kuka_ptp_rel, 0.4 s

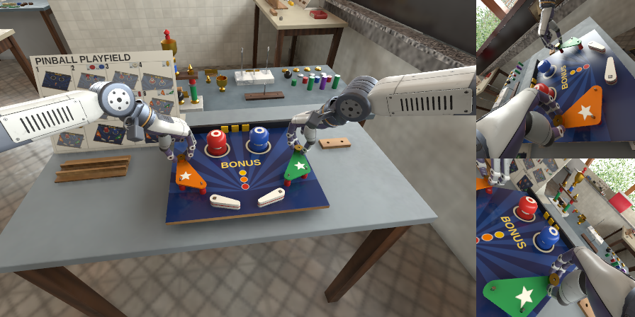R joints 121 47 -139 98 97 -28 21, 609 -241 892, -2 1 -100, 90 44 -1, 17, tips 15 30 124, 24 61 125, 5 62 125, -10 43 56, -22 41 51. L joints 94 36 -100 84 111 -48 -29, 610 89 895, 1 0 -100, -37 93 -1, 17, tips 15 -31 124, 24 -63 125, 6 -62 125, -10 -42 56, -22 -41 51. Torso joints 614. Base. Head -7 44. Camera 132 -9 1330, 72 -9 -69, -12 -99 0

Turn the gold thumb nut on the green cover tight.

R: PTP_REL {A1 -6.27, A2 -0.38, A3 11.05, A4 4.74, A5 -26.76, A6 -22.55, A7 47.03}
R: GRIP(1.6)
L: PTP_REL {A1 -4.38, A2 -7.25, A3 6.81, A4 -15.85, A5 10.97, A6 -20.06, A7 -34.67}
L: GRIP(2.1)
SET_torso({t1 1.0})
